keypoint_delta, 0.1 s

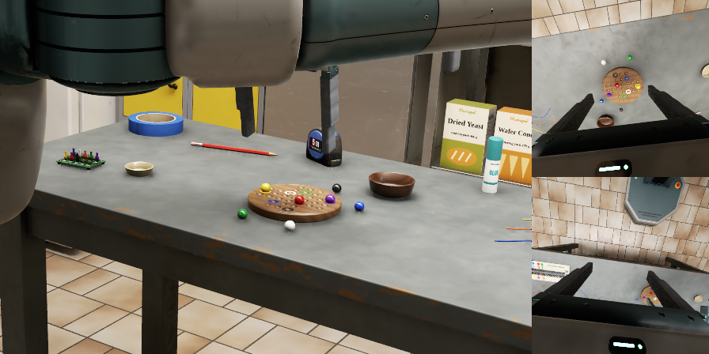R 151 158 995, 0 100 0, -86 0 52, 128. L 50 337 1291, 11 98 18, -86 0 51, 128. Camera 467, 1 30 95, 100 -5 0

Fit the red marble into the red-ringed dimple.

done
